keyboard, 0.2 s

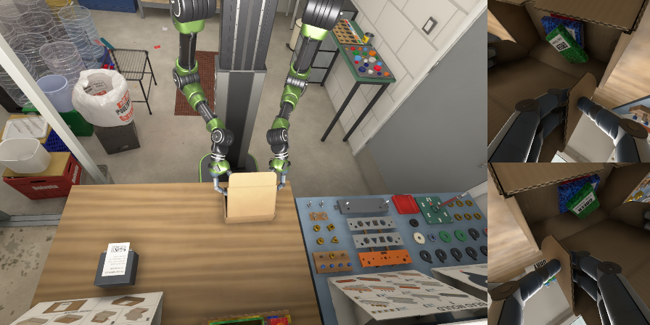R 55 912 461, 50 51 -70, 85 -43 30, 1, tips 0 -19 144, 12 0 146, -12 -2 144. L 228 910 481, -34 52 -79, 90 43 -10, 0, tips 0 19 143, 12 1 145, -12 3 145. Base. Camera 1853, 10 82 56, 99 -12 0

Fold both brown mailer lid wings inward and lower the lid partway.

R> f2 w2 x1 L> f2 w3 k1 x1
